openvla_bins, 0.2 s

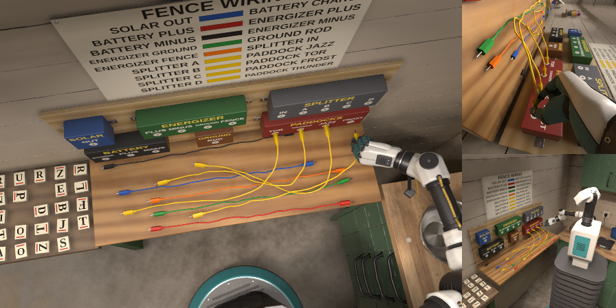R 380 -40 1241, -23 -59 77, -97 18 -16, 2, tips 16 35 125, 16 58 126, 7 45 62, -10 43 56, -22 42 51. Base. Camera 1293, 0 -27 -96

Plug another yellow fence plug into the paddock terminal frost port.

128 123 131 142 115 124 0 128 127 129 128 130 129 128 128 128 128 128 128 128 128 128 128 128 128
